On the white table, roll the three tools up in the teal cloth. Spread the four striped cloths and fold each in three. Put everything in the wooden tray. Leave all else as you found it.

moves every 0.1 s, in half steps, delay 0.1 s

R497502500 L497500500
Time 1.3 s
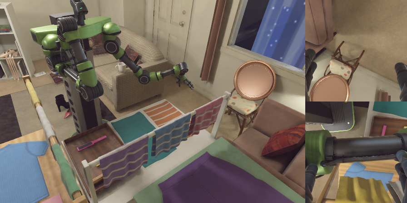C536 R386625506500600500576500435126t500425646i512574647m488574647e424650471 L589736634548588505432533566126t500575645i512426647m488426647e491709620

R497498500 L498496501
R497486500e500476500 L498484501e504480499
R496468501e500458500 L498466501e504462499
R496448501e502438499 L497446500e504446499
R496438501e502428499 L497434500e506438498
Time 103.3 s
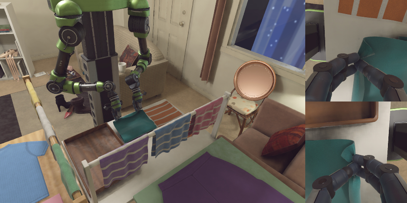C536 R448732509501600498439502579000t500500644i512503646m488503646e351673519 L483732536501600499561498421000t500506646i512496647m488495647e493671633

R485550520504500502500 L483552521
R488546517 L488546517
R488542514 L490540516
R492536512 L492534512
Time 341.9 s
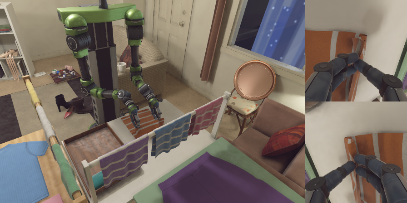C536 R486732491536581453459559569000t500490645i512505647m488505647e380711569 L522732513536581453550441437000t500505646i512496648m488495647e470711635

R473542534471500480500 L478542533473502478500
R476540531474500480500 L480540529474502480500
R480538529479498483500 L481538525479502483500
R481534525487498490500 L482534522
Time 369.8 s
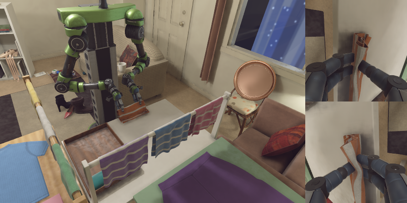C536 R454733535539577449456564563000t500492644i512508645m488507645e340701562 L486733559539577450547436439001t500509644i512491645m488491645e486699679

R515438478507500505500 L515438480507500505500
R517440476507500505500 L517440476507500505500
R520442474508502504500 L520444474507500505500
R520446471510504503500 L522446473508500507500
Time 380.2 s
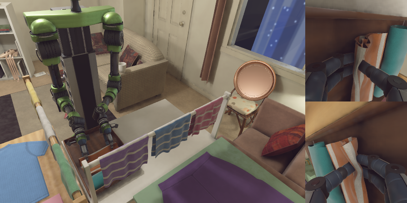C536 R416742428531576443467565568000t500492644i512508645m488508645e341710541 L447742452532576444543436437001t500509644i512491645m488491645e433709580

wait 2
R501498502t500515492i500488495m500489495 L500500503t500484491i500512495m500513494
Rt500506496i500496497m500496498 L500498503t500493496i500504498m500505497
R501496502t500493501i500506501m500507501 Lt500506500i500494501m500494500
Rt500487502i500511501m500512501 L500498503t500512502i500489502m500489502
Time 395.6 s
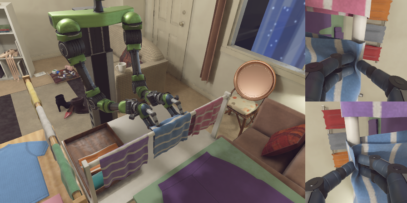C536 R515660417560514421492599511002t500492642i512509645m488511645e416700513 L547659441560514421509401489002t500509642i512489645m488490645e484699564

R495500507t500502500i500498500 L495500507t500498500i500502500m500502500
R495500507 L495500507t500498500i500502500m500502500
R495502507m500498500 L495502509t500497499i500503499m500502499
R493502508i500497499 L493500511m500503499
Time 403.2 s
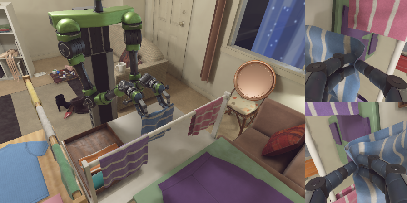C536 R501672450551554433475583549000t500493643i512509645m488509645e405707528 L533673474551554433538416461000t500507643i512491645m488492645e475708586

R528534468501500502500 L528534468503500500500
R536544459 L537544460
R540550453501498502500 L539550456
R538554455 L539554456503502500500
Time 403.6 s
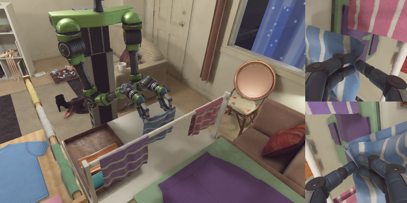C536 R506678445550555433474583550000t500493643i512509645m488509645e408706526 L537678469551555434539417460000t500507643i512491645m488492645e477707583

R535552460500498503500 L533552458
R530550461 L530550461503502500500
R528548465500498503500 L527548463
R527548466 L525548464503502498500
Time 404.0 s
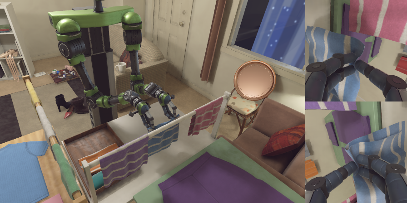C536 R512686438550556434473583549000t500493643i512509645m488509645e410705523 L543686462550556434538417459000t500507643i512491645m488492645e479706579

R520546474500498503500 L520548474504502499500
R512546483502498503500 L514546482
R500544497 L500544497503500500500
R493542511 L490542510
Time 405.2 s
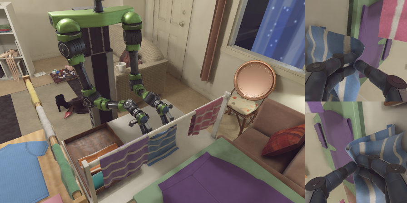C536 R508708444548560436469580551000t500493643i512509645m488509645e400708530 L539708468548560436539420454000t500507643i512491645m488492645e474710591

R458558554502500503500 L457558555
R459558555502498503500 L459558555504500502500
R459558555502498503500 L458558554504500502500
R461556554502498503500 L460556552504500502500
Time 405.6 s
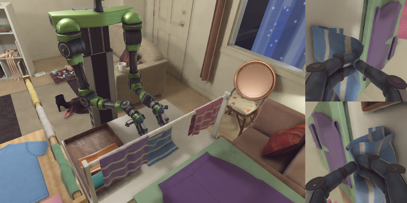C536 R502716451548562437467579552000t500493643i512509645m488509645e393710534 L533716475547562437539421452000t500507643i512491645m488492645e471711599

R460556552502500503500 L460556552504500502500
R460556552504500505500 L460556552504500502500
R460556552 L460558552504502502500
R463556553504498505500 L460556552504502502500
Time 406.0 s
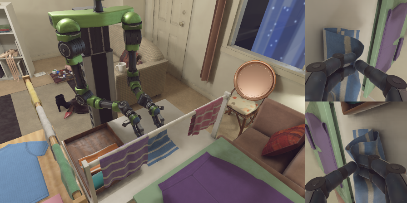C536 R495726461547564439465577553000t500493643i512509645m488509645e382711539 L526726485547564439540423450000t500507643i512491645m488492645e467711611

R461554551 L461554551504502502500
R463552550502498503500 L462552548504500502500
R465548546502500503500 L465548546504500502500
R467544542502500503500 L467544542
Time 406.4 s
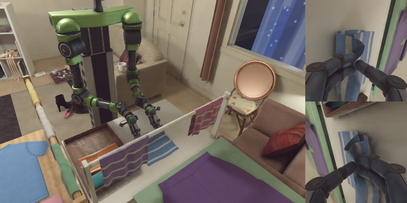C536 R489734469546565440463576554000t500493643i512509645m488509645e375711542 L520734493545566440541425448000t500507643i512491645m488492645e465710620

R471538538502500503500 L471540538503500500500
R473534534 L472536535
R476530531 L476530531
R480526529 L478526530
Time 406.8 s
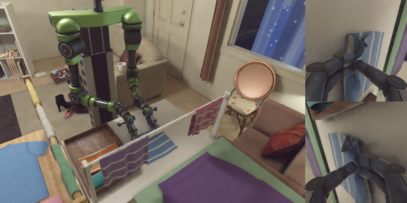C536 R484740475545567441462574555000t500493643i512509645m488509645e370710543 L516740499545567441541425447000t500507643i512491645m488492645e464709626

R483520524 L482520522
R486516518 L486516518
hold
hold
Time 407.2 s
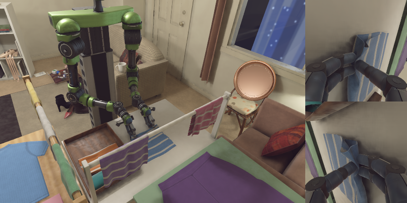C536 R481743478545567441462574555000t500493643i512509645m488509645e367710544 L513743502545567441541426447000t500507643i512491645m488492645e464709629

hold
L498504501
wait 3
Rt500514493i500487494m500488495 Lt500486493i500512495m500512495
Rt500506497i500494497m500494497 Lt500494496i500506497m500505497
Rt500494501i500504500m500504500 Lt500506501i500496500m500495500
Rt500487503i500510501m500509501 Lt500513502i500490501m500489501
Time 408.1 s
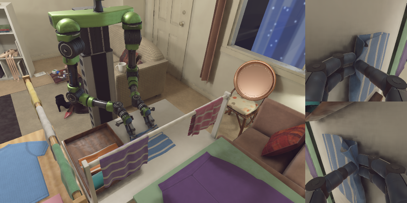C536 R481743478545567441462574555000t500493643i512509645m488509645e367710544 L513743502545567441541426447000t500507643i512491645m488492645e464709629

Rt500486503i500511501m500511502 Lt500514503i500489502m500488502
Rt500491502i500507501m500507501 Lt500509502i500493501m500492501
Rt500497500 Lt500503501m500497501
hold
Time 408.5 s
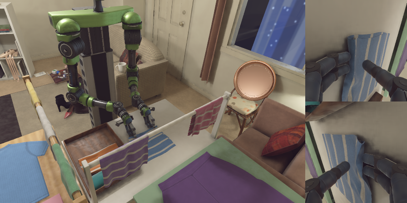C536 R481743478545567441462574555022t500480645i512518646m488519646e367710544 L513743502545567441541426447022t500520646i512481646m488481647e464709629

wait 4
Ri500502500
hold
Ri500502501 L498504501
hold
hold
R495500507502500499500 L495500507501502502500
R490496513504502499500t500498500i500503500m500501500 L492498512t500501500i500498501m500498500
R485492520507504499500i500504500 L485492520505500503500
R483486524510506500500m500502500 L482486522507500505500t500502500i500498500m500498500
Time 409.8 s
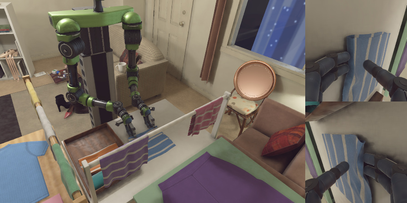C536 R480743479545568441463574556024t500479645i512520647m488520646e366710544 L512743503544568441541426446023t500521646i512480647m488480647e464708630

R485480520514504504500i500501500 L483480521512498508500
R488476514517504509500i500499499 L490476516516498513500
R492472509522502515500 L495472509521498517500
R495468507525500521500t500499500 L497470505525500519500i500499500m500499500
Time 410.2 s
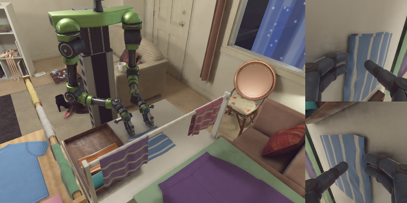C536 R478740482541573446462568563027t500478645i512522646m488521646e365710544 L510740507541573446545432442026t500522646i512479647m488479647e464708631

R498466504526498523500 L497468502526500520500
R500468503526496523500 L496470501529502520500
R500476503526496523500 L496478501527502522500
R503484500525498521500 L498484497526502520500
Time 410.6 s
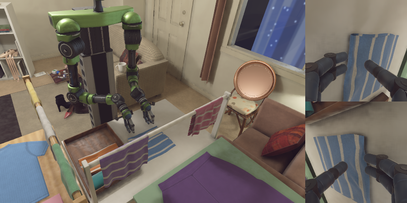C536 R477734483532584457454553571027t500477645i512521646m488521646e370711543 L509735507533584458552446434027t500522646i512478647m488478647e464709625

R506492495522498518500 L502492493524500517500
R510498487520500515500 L507496487520500515500
R517498476518500514500 L517498476518500514500
R522500467518502514500 L524500469518500514500
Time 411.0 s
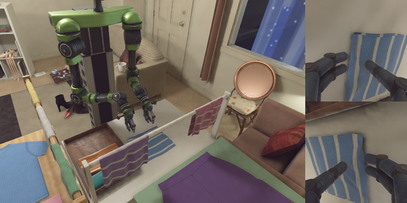C536 R478733482523592468449539576027t500477645i512521646m488521646e379711541 L510733506524592468556460428027t500522646i512478647m488478647e465711616

R529500456517502512500 L532500457518500514500
R535500447517502512500 L539500449517498512500
R541500439517502512500 L546500438516500513500
R547500430517502512500 L551500432517500512500
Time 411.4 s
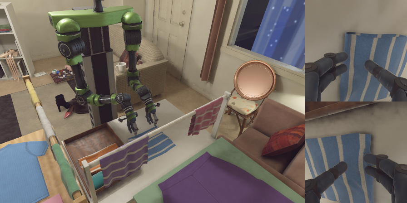C536 R483733475516596477447528580027t500477645i512521646m488521646e391710535 L515733499517596478559472424027t500522646i512478647m488478647e470711602

R553500422517500512500 L557500424516500513500
R558500413517500512500 L564500416517498512500
R565500405517500512500 L569500410516498513500
R567500398517502512500 L574500403517500512500
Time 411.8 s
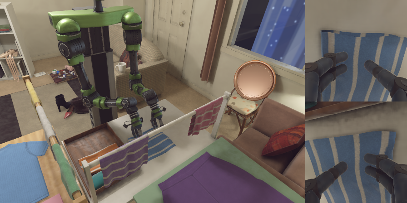C536 R492733463509599487446516583027t500477645i512521646m488521646e407706524 L524734487510599487561484423027t500522646i512478647m488478647e478707582

R572500392516502510500 L579500397516500513500
R574500390516502510500 L581500393514500512500
R565500402512502508500 L572500404513500510500
R553500422511502507500 L559500423511500507500
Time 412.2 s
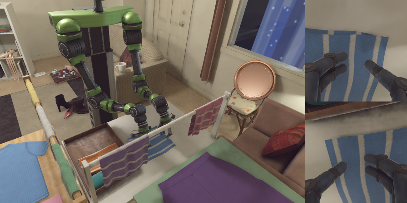C536 R504734446502600496446504584027t500477645i512521646m488521646e424694509 L537734471502600496562496422027t500522646i512478647m488478647e490696561

R534500453 L535498451
L515498478
hold
hold
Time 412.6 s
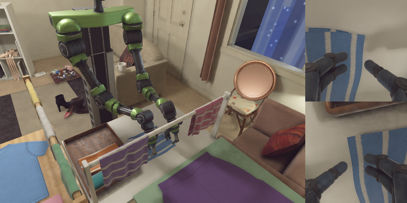C536 R509734438500600500447500585027t500477645i512521646m488521646e430688504 L543734463500600501562501421027t500522646i512478647m488478647e494690554

R498500501
hold
R498506501 L500506500
R498514501 L500514500
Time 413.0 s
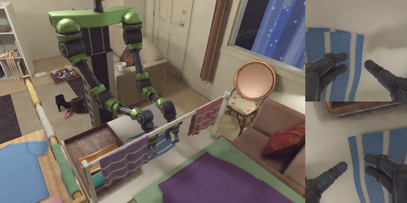C536 R509734438500600500447500585027t500477645i512521646m488521646e430688504 L543734463500600500562500421027t500522646i512478647m488478647e494690554

R500526503501500502500 L501526502501500502500
R500538503 L501538502
R501542502502500503500 L501544502502500503500
R501544502 L501544502
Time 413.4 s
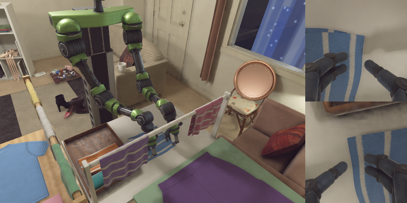C536 R509738438499600501447499585027t500477645i512521646m488521646e430688504 L543738463499600501562501421027t500522646i512478647m488478647e494690554

R501538502 L501538502
R500532503503500500500 L501532502
R500526503 L500526503
R498522501 L498522501500500500500
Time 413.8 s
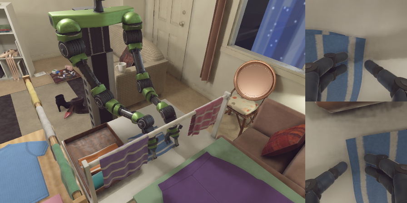C536 R510744438498600502447497585027t500477645i512521646m488521646e431687503 L543744463498600501562502421027t500522646i512478647m488478647e495690554

R498518501 L498518501
hold
R498508501 L500506500
R498504501 L498506501t500501500
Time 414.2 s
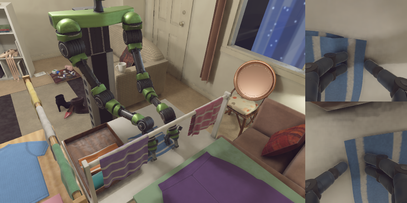C536 R510746438498600502447497585027t500477645i512521646m488521646e431687503 L544746463498600502562502421027t500522645i512478647m488478647e495689553

hold
hold
Rt500504500i500496500m500496500 Lt500496500i500505500m500506500
hold
Rt500504500m500496500 Lt500495500m500506500
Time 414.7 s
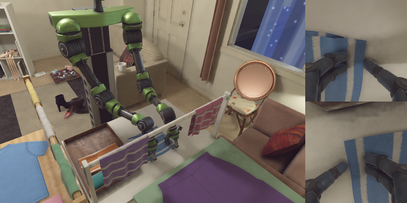C536 R510746438498600502447497585025t500478645i512519646m488520646e431687503 L544746463499600501562502421023t500521645i512480646m488480647e495689553

Rt500504500i500496500m500495500 Lt500495500i500505500m500506500
Rt500504500 Lt500495500m500506500
Rt500504500i500496500m500495500 Lt500495500i500504500m500506500
Rt500504500i500496500m500495500 Lt500495500i500505500m500506500
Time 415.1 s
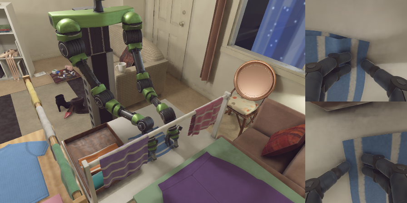C536 R510746438498600502447497585016t500483645i512515646m488515646e431687503 L544746462498600501562502421012t500515645i512485646m488487647e495689553

Rt500504500m500495500 Lt500495500m500506500
Rt500504500i500496500m500495500 Lt500495500i500505500m500506500
Rt500504500m500495500 Lt500495500i500505500m500506500
Rt500504500i500496500m500495500 Lt500495500i500505500m500506499
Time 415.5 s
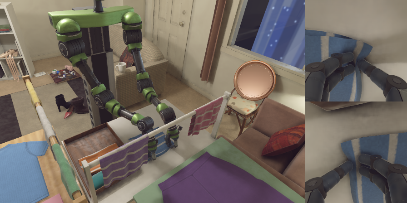C536 R510746438498600502447497585007t500487645i512511646m488510647e431687503 L543746463498600501562502421002t500510646i512489647m488492647e495689553

Rt500504500i500496500m500495500 Lt500494500i500505500m500502499
Rt500504501i500496501m500495500 Lt500496500i500505500
Rt500505500i500496500m500494499 Lt500499499i500506500
Rt500506500i500495500m500494499 Li500506499
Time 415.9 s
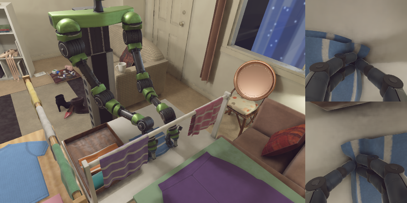C536 R510746438498600502447497585000t500490646i512508647m488506647e431687503 L544746462499600501562502421000t500507647i512493647m488491648e495689553

Rt500502499i500494499 Lt500493497i500504498m500505498
Ri500493499 Lt500484493i500509495m500511495
Rt500508497i500495498m500494498 Lt500477488i500514492m500516492
Rt500516493i500490495m500488494 Lt500476486i500516491m500518491
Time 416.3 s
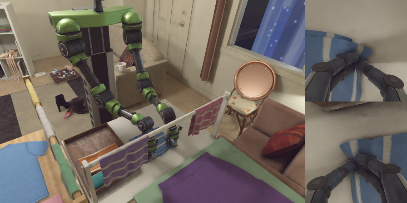C536 R510746438498600502447497585000t500490647i512505647m488505648e431687503 L544746462499600501562502421000t500506646i512497646m488493647e495689553

Rt500523488i500485492m500483491 Lt500478487
Rt500524487i500483491m500481490 Li500512494
Lt500479488
Ri500486493m500485492
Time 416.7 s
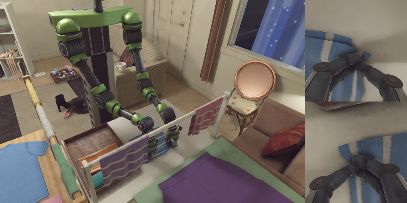C536 R510746438498600502447497585000t500497644i512502645m488501646e431687503 L544746462498600501562502421000t500505645i512499645m488492647e495689553

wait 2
R498498501497500500500 L498500504
R497494502496500498500 L497496505498500497500
R497484505493500495500 L495488509495500497500
R493476508492500493500t500517490i500487493 L490478513492500493500
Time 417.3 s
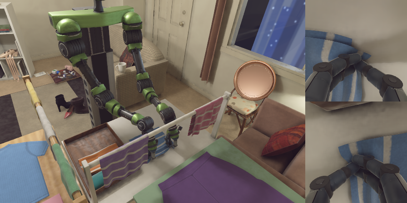C536 R509745438499600501447499585000t500497644i512502645m488501646e430688504 L543746463499600500562501421000t500505645i512499645m488492647e494690554

R492468512489500493500 L488468517491500492500
R488464514489500493500 L485464520491500492500
R485460517489500493500 L485460522491500492500
R482458522491500492500 L481456525489500493500
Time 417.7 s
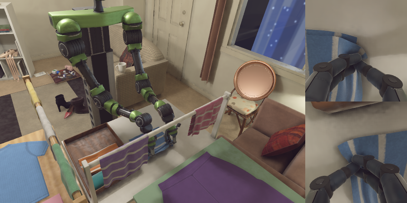C536 R508740440503600495447506584000t500498644i512502645m488501646e426693508 L541740465504600495562494422000t500504645i512500645m488492647e491695560

R478452527492500493500 L476454531489500493500
R473450534491500495500 L473448537491500495500
R470444539491500495500 L468444540492500493500
R466442545489500493500 L468442543492500493500
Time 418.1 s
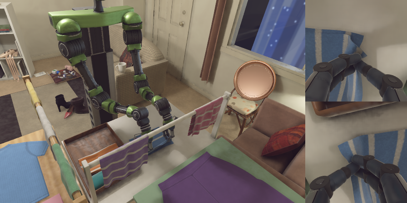C536 R505732445507599490447512584000t500498644i512502645m488501646e421697513 L538732470507599490561487422000t500504645i512500645m488492647e487700566

R468448540492500493500 L470448539492500493500
R473458534 L476458531
R483474521498500497500 L486474521
R492488512 L493488511
